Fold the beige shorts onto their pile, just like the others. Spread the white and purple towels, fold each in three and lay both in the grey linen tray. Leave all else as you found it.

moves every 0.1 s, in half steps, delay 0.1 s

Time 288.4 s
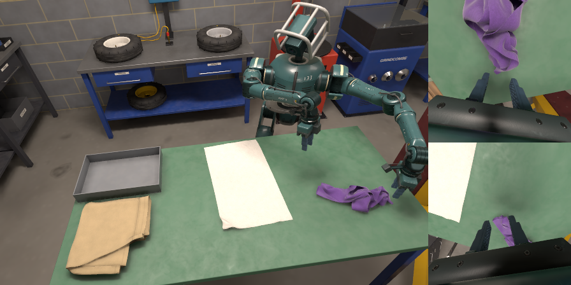C543 R586705458508599484567506574037e532667521 L671734416500600500535500594042e682675490

hold
L500512500
L501526498500498500500
L503536499
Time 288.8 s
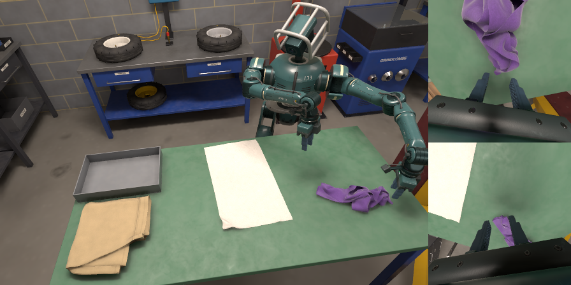C543 R586705458508598484567506574037e532667521 L671734416500600500536500593042e682675490

L500540500
L500544500
L501542498497500501500
L501538498
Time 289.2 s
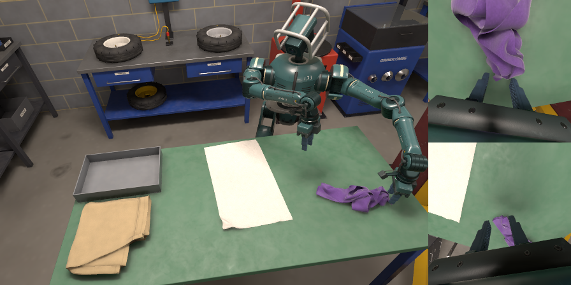C543 R586705458508599484567506574037e532667521 L671744416500600500535500594042e683679490

L502530501
L500516500
L500504500
hold
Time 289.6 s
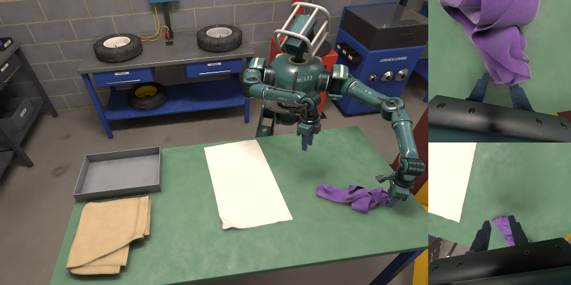C543 R586705458508599484567506574037e532667521 L671749416500600499535501594042e683682489

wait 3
L500502500
L500504500
L500506500
L500506500
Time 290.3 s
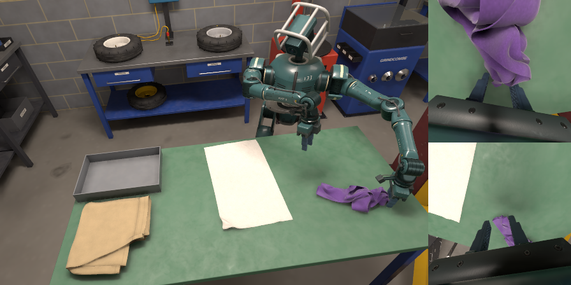C543 R586705458508599484567506574037e532667521 L671750416500600499535501594042e683682489

L500506500
L500506500500500500493
hold
hold
hold
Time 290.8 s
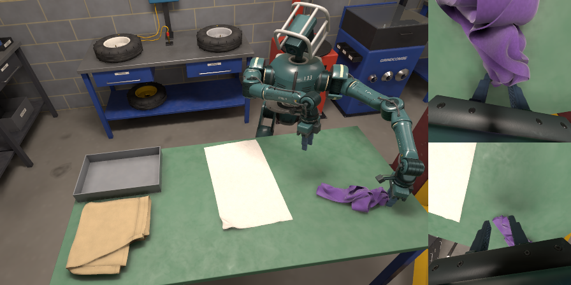C543 R586705459508598484567507574037e532667521 L671750417500600500535500594035e683682489

L499506497500500500492
hold
hold
hold
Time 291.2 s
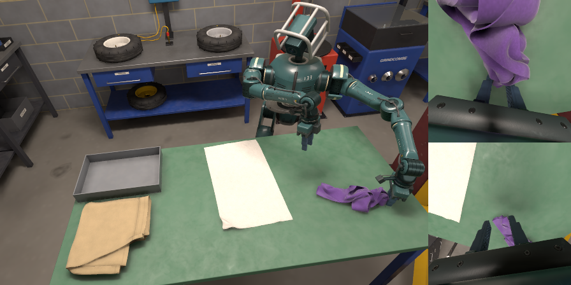C543 R586705458508598484567506574037e532667521 L671750416500600500535500594027e683682489

L498506499500500500493
hold
L501504498
hold
L500504500500500500492
